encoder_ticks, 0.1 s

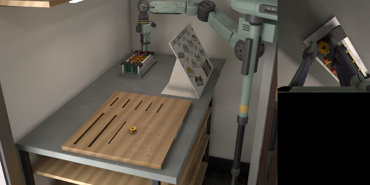R joints 7 114 -98 65 -65 93 147, 779 280 102, 0 0 -100, -100 0 0, 28. Torso joints 615. Base. Camera -839 1321 690, 77 -47 -42, -53 -84 -3
2126,3347,928,2793,1312,3105,3725,28,615,0,0,2048

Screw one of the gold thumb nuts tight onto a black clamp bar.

2128,3354,917,2796,1325,3095,3846,43,615,0,0,2048
